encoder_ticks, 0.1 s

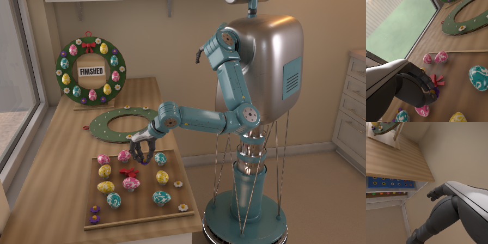R joints 30 17 -15 133 13 -115 24, 442 -203 202, 0 0 -100, 100 0 0, 96, tips 15 -12 123, 21 106 124, 4 106 125. L joints -37 17 78 109 70 -75 -35, 112 618 95, 2 2 -100, -94 -35 -2, 12, tips 15 -32 125, 24 -57 126, 6 -61 126. Torso joints 332. Base. Camera -621 1267 719, 58 -69 -44, -77 -64 -1
2385,2236,1883,3567,2200,736,2322,96,15,-12,123,21,106,124,4,106,125,1623,2240,2940,3292,2840,1195,1652,12,15,-32,125,24,-57,126,6,-61,126,332,0,0,2048

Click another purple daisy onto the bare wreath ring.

2384,2236,1884,3567,2200,737,2322,96,15,-12,123,21,106,124,4,106,125,1635,2217,2858,3421,2795,1178,1721,0,16,-41,122,23,-54,125,6,-56,123,332,0,0,2048
